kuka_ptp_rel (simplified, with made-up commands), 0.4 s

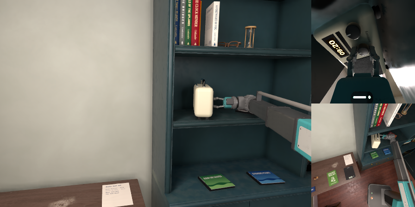R joints 84 206 220 88 -88 19, 332 -890 1231, 100 6 -4, -6 32 -95, 27. Torso joints 738. Camera 382 335 1416, 21 -96 -16, -98 -21 1

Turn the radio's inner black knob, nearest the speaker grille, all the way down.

PTP_REL {A1 0.01, A2 -0.2, A3 -0.2, A4 0.06, A5 0.10, A6 -0.66}
GRIP(39.1)
